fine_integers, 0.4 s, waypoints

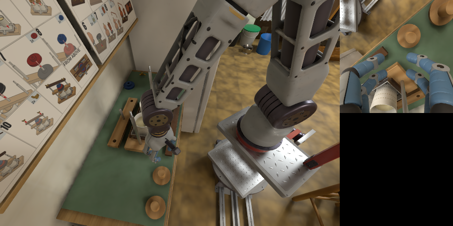R 645 -135 137, 0 0 -100, 97 23 0, 40, tips 18 -29 146, 18 27 146, -18 27 146, -18 -27 146. Base. Camera 742 97 688, -31 -53 -79, -86 51 0
64475,-13499,13657,19439,24637,-13,4043,1810,-2941,14644,1842,2701,14604,-1842,2720,14618,-1842,-2698,14601,0,0,0

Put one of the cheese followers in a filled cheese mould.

66835,-9550,9334,18620,25240,31,4423,1810,-3089,14688,1842,2933,14671,-1842,2980,14683,-1842,-2930,14668,4,1,1
